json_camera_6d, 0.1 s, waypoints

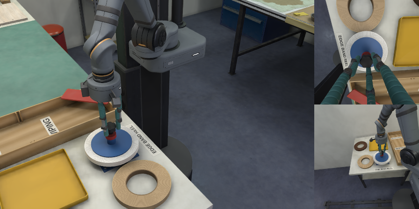R -161 76 1070, 0 80 60, -31 57 -76, 42. Base. Camera 833, 0 -80 -61
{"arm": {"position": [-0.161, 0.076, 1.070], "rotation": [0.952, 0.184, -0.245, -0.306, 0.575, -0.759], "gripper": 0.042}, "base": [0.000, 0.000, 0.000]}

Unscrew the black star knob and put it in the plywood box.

{"arm": {"position": [-0.161, 0.075, 1.071], "rotation": [0.930, -0.224, 0.293, 0.369, 0.561, -0.741], "gripper": 0.029}, "base": [0.000, 0.000, 0.000]}
